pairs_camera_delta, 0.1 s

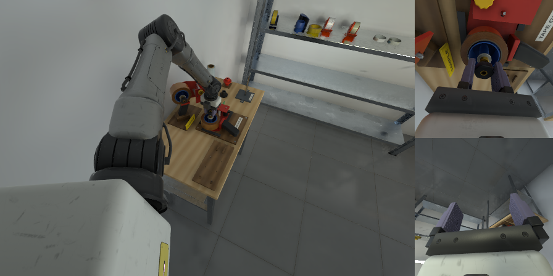R 447 381 177, 6 50 87, -97 24 -7, 94. L 17 -145 931, 0 58 81, 85 42 -31, 34. Base. Head 86 54. Camera 788, 0 -58 -81

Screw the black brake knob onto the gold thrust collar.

R: position x=+0 y=+0 z=-1 | L: position x=+0 y=+4 z=+3 rotation rx=+0.0 ry=+5.3 rz=+7.4 grip=-33 | base forward=+0 left=+0 turn_left=+0.0
